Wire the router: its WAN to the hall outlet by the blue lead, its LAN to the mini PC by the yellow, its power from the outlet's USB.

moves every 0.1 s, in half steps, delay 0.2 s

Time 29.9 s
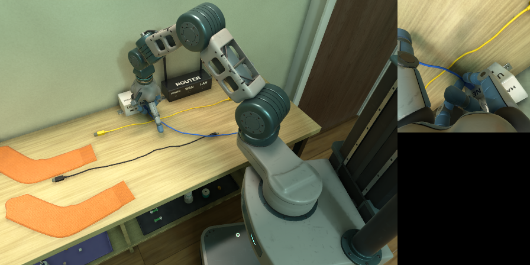C547 R456695459494599511451487586084t500374636i510500656m500477598r489500656e506587418

R503500497
R503500497i496500499r504500499
R503500497i494500498r506500498
Ri491500496r509500496
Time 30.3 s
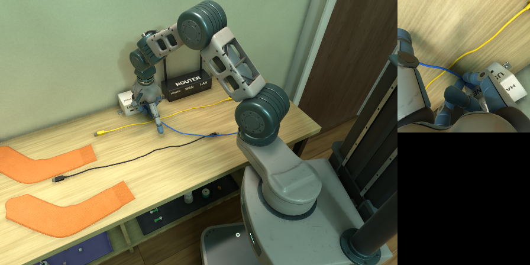C547 R457695459492599513452485587084t500374636i510500657m500477598r490500657e507586417

R500502497i487500493r511500494
Ri503500498r494500499
Ri510500500r490500500
hold
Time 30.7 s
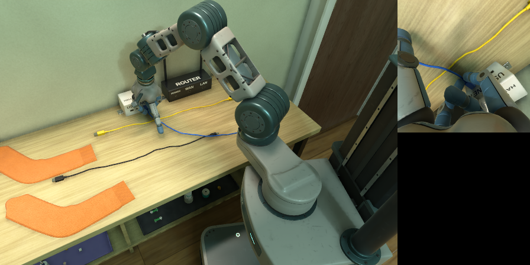C547 R457695458492599513452485587084t500374636i511500658m500477598r489500657e507585416

Ri511500501r489500500
R501498501i505500500r494500500
Ri502500500r497500500
R501500501
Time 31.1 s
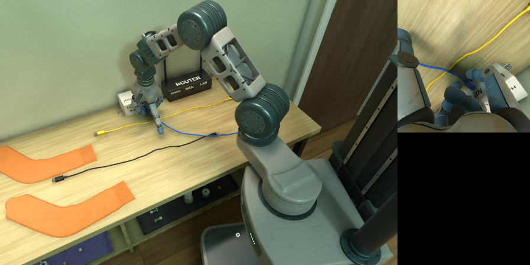C547 R457695458493599513452485587084t500374636i522500658m500477598r479500657e507585416

Rr501500500
hold
hold
R502472496
R508446491
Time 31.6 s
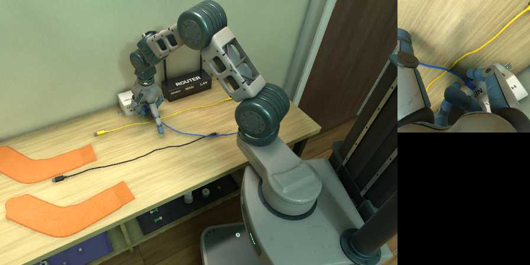C547 R457695458493599513452485587084t500374636i522500658m500477598r478500657e507585416

R530436476500508500500e545460476
R557442468499516499500
R587462474496528498500
R604482485496540498500
